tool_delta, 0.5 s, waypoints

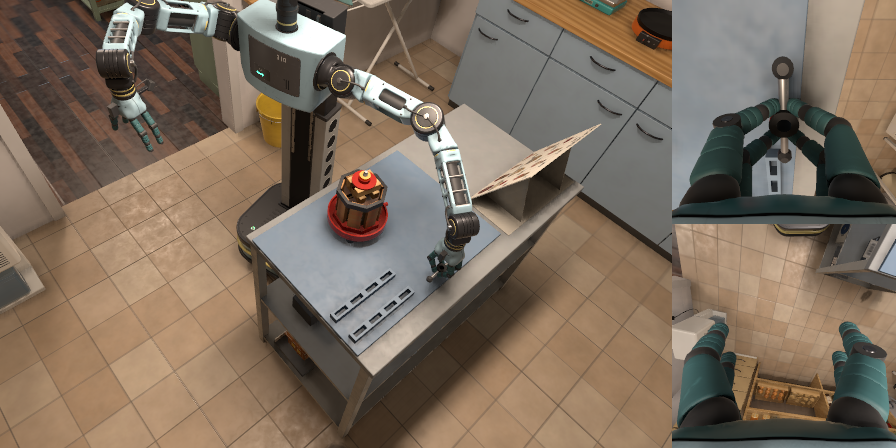R -462 944 981, 0 100 0, 84 0 -55, 112, tips 19 -66 131, 19 66 131, -19 66 131, -19 -66 131. L 433 1212 760, 0 100 0, 66 0 -75, 4, tips 19 10 131, 19 -11 131, -19 -10 131, -19 11 131. Base. Camera 1285, 7 80 60, 100 -9 0

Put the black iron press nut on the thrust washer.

R504496499500500500500 L502496496500500500496t500484492i500524486m500526485r500476487 B443436500
